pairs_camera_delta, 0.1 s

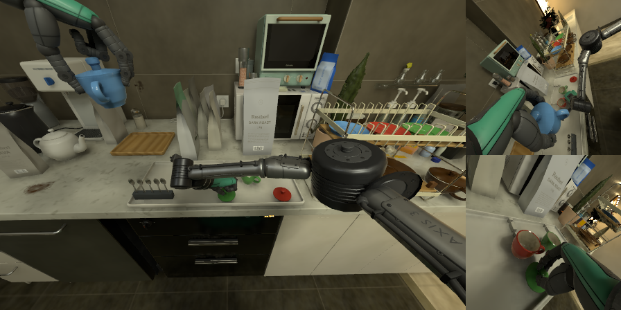R -29 129 561, 13 74 66, 75 -52 42, 10, tips 15 37 124, 24 59 125, 6 64 125, -10 40 64, -22 39 58. L -229 -131 275, 6 79 62, -82 39 -42, 53, tips 15 -11 124, 24 -79 125, 6 -80 125, -10 -43 56, -22 -42 51. Base. Head 0 30. Camera 469, 0 -81 -59

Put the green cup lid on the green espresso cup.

R: position x=+0 y=+1 z=+0 rotation rx=+0.0 ry=+0.1 rz=-0.1 grip=-10 thumb thumb_x=+2 thumb_y=+16 thumb_z=-7 index index_x=-2 index_y=-7 index_z=-2 middle middle_x=-1 middle_y=-10 middle_z=-4 ring ring_x=+0 ring_y=+0 ring_z=-3 little little_x=+1 little_y=+0 little_z=-2 | L: position x=+0 y=+0 z=+0 grip=-15 thumb thumb_x=+2 thumb_y=-23 thumb_z=-3 index index_x=-1 index_y=+12 index_z=-2 middle middle_x=+0 middle_y=+12 middle_z=-3 ring ring_x=+0 ring_y=+0 ring_z=+0 little little_x=+0 little_y=+0 little_z=+0 | base forward=+0 left=+0 turn_left=+0.0 | head pan=+0.1 tilt=+0.1
